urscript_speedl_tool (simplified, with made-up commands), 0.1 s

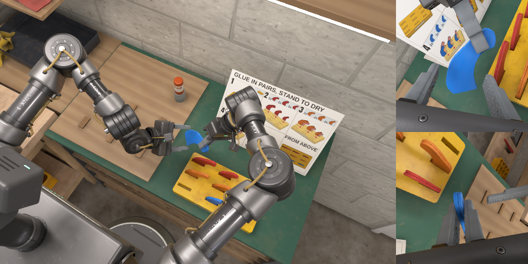R 28 929 408, -58 79 -18, -74 -61 -30, 9. L -36 912 428, 75 60 29, -13 56 -82, 63. Base. Camera 1116, 1 90 44, 100 -1 0

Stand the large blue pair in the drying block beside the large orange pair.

right: speedl(in_tool([0.056, 0.047, -0.009, 0.31, 0.19, -0.25]), a=5)
right: rq_move(238)
left: speedl(in_tool([-0.003, -0.002, -0.083, 0.00, 0.00, 0.00]), a=5)
left: rq_move(109)
set_base([0.000, 0.000, 0.00])
